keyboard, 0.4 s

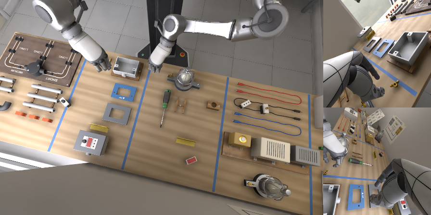R -219 591 347, 0 100 0, 72 0 -69, 11, tips 15 31 134, 17 70 135, 6 46 80, -11 43 71. L -16 759 432, 0 100 0, 59 0 81, 12, tips 15 -31 134, 17 -70 136, 7 -47 81, -11 -43 72. Base. Camera 1675, 2 96 28, 100 -2 0

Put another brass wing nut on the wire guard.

L> a11 f41 w9
